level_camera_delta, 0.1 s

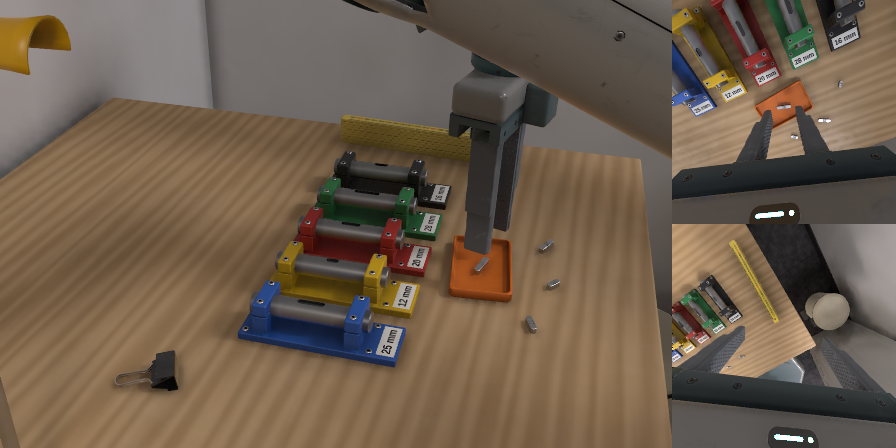R 234 235 932, 0 100 0, 83 0 56, 128. L 151 405 668, 0 100 0, 53 0 85, 39. Camera 1259, 0 52 86, 100 0 0

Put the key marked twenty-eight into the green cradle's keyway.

R500500500500500500500 L499520500500500500498
